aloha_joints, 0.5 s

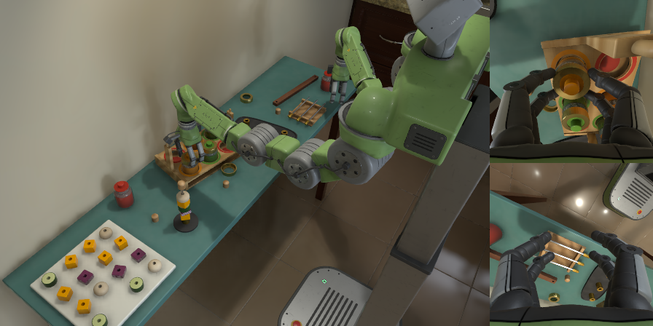R joints 41 -15 84 42 122 145 -36, 401 -476 139, -1 0 -100, -47 88 0, 60, tips 18 -38 147, 18 38 147, -18 38 147, -18 -38 146. L joints -7 45 19 32 40 -119 -151, 673 125 94, 1 0 -100, 95 -31 1, 47, tips 20 31 145, 18 -31 146, -18 -27 145, -18 28 146. Torso joints 758. Base. Camera -82 908 1131, 39 -59 -70, -82 -57 3
[-0.120, 0.791, 0.339, 0.558, 0.700, -2.070, -2.641, 0.37, 0.020, 0.031, 0.145, 0.018, -0.031, 0.146, -0.018, -0.027, 0.145, -0.018, 0.028, 0.146, 0.710, -0.265, 1.474, 0.728, 2.132, 2.522, -0.629, 0.47, 0.018, -0.038, 0.147, 0.018, 0.038, 0.147, -0.018, 0.038, 0.147, -0.018, -0.038, 0.146, 0.758, 0.000, 0.000, 0.000]

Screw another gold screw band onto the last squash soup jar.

[-0.119, 0.785, 0.340, 0.561, 0.700, -2.069, -2.643, 0.59, 0.019, 0.045, 0.146, 0.018, -0.044, 0.146, -0.018, -0.046, 0.146, -0.018, 0.047, 0.146, 0.711, -0.267, 1.475, 0.729, 2.132, 2.523, -0.630, 0.48, 0.018, -0.039, 0.147, 0.018, 0.039, 0.147, -0.018, 0.037, 0.147, -0.018, -0.038, 0.146, 0.758, 0.000, 0.000, 0.000]
